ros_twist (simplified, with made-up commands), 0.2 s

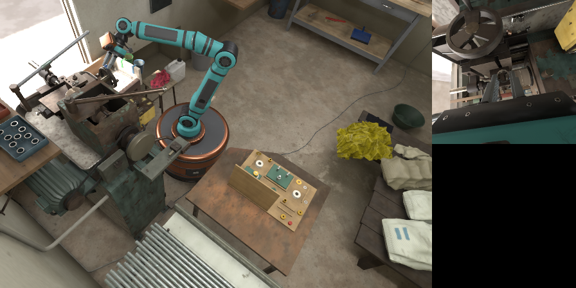R 395 -325 1097, 75 1 -66, 0 100 1, 24. Base. Camera 1039 720 2077, -52 -25 -82, -58 80 13

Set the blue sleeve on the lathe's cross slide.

twist: {linear: {x: 0.173, y: -0.056, z: -0.087}, angular: {x: -0.01, y: -0.53, z: -0.01}}
gripper: {position: 0.000}
cmd_vel: {linear: {x: 0.000, y: 0.000}, angular: {z: 0.00}}
